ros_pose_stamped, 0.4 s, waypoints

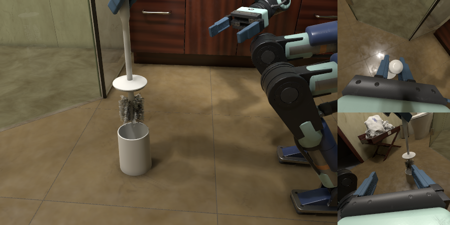R 276 -132 398, 69 68 -24, 68 -72 -9, 94. L 542 -25 492, 54 -40 -74, -59 -81 0, 27. Camera 356 708 652, 8 -85 -52, -100 -10 0
right_pose: {position: {x: 0.2760, y: -0.1322, z: 0.3984}, orientation: {x: -0.742, y: -0.265, z: -0.558, w: 0.261}}
right_gripper: {position: 0.0940}
left_pose: {position: {x: 0.5418, y: -0.0249, z: 0.4917}, orientation: {x: 0.887, y: -0.287, z: 0.343, w: 0.114}}
left_gripper: {position: 0.0274}

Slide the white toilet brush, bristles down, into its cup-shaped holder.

right_pose: {position: {x: 0.2759, y: -0.1322, z: 0.3984}, orientation: {x: -0.742, y: -0.265, z: -0.558, w: 0.261}}
left_pose: {position: {x: 0.5452, y: -0.0299, z: 0.3856}, orientation: {x: 0.892, y: -0.292, z: 0.329, w: 0.103}}
left_gripper: {position: 0.0000}
